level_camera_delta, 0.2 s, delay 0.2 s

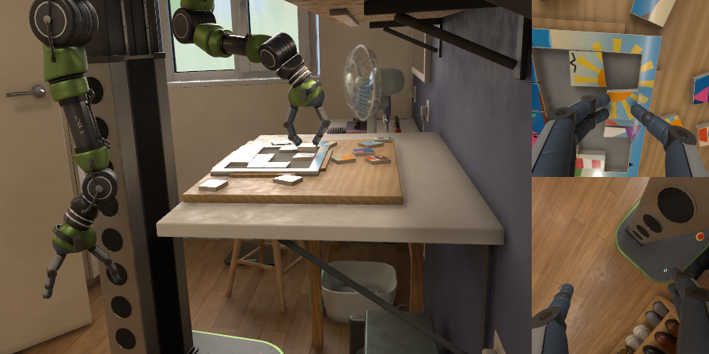R -441 497 1069, -4 99 12, 88 -3 47, 126, tips 0 -75 146, 12 74 147, -12 74 147. L 93 241 1316, -1 100 0, 97 1 -24, 28, tips 0 23 145, 12 -22 147, -12 -22 147. Base. Camera 1166, -1 25 97, 100 5 0

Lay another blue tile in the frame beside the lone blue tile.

R500500500500500500500i500500500m500500500 L500513499500500500485t500486495i500511496m500512496 B500500500
